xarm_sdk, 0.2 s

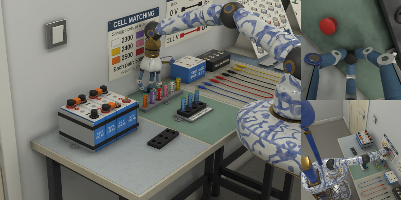R 686 -9 17, 6 0 -100, -47 88 -3, 18, tips 0 -17 146, 14 8 146, -15 9 146. Base. Camera -509 1455 853, 57 -70 -43, -77 -64 2
arm.set_servo_cartesian([686.2, -8.5, 16.6, -178.5, 2.8, -151.6])
arm.set_gripper_position(110)
arm.move_thumb(0.0, -17.2, 145.9)
arm.move_index(14.3, 8.2, 146.0)
arm.move_middle(-15.3, 9.0, 145.8)
base.move(0.0, 0.0, 0.0)

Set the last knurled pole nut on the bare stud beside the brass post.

arm.set_servo_cartesian([685.4, -8.2, 42.3, -178.5, 2.8, -151.6])
arm.set_gripper_position(21)
arm.move_thumb(0.0, -6.7, 141.5)
arm.move_index(1.3, 0.7, 139.3)
arm.move_middle(-2.2, 1.6, 139.3)
base.move(0.0, 0.2, 0.0)
